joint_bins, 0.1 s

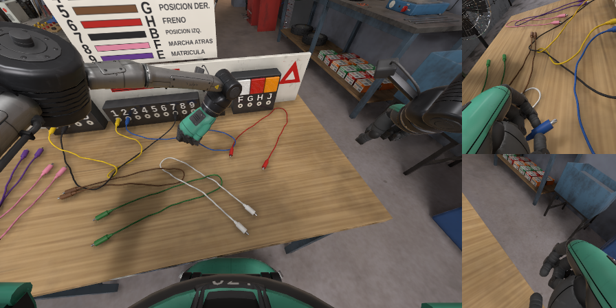R joints 88 93 -82 137 -129 81 -77, 430 -345 141, 20 16 -97, 64 -77 0, 13, tips 17 27 106, 17 67 107, 6 44 74, -9 40 66, -21 39 59. L joints 103 10 -117 71 -83 107 12, 510 133 45, 19 18 -96, 65 -76 -2, 1, tips 17 -35 106, 19 -57 107, 7 -45 62, -10 -43 56, -22 -42 51. Torso joints 257. Base. Head 0 46. Camera 128 0 452, 61 0 -79, 0 -100 0

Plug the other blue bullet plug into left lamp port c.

128 128 128 128 128 128 128 34 128 128 128 128 128 128 128 128 128 128 128 128 128 128 128 128 128 128 128 128 128 128 0 128 128 128 128 128 128 128 128 128 128 128 128 128 128 128 128 128 128 128 128 128
